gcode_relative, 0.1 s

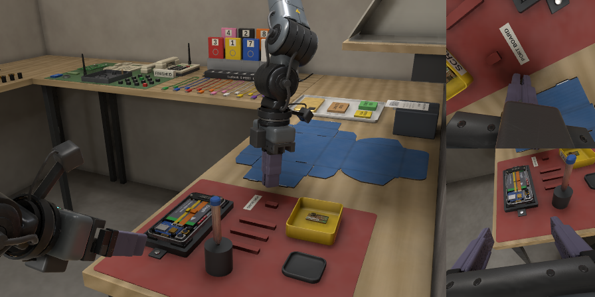R 272 -216 103, 0 82 -57, 100 0 -1, 90. L 365 172 31, 0 -10 -99, -76 65 -7, 4. Base. Camera 641 -583 426, -42 83 -37, 89 45 -2

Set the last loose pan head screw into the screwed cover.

T2 G91 G1 X-2.0 Y-1.3 Z8.0 A-0.5 B0.2 C0.2 S4.8
